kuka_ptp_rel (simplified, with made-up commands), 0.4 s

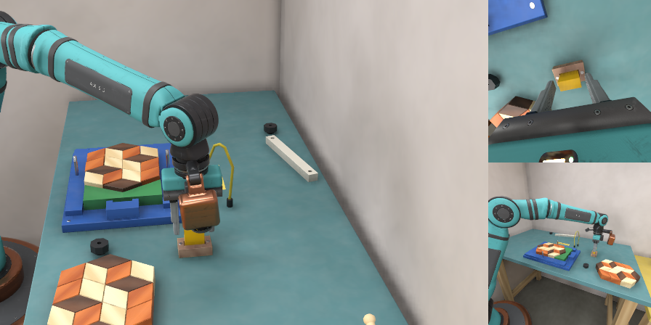R joints 58 19 81 0 79 48, 486 -669 59, 0 0 -100, 96 -27 0, 57. Base. Camera 111 -1746 757, 37 82 -44, 91 -41 0

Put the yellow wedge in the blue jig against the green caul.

PTP_REL {A1 0.00, A2 0.05, A3 -0.09, A4 -0.01, A5 0.18, A6 0.00}
GRIP(27.0)
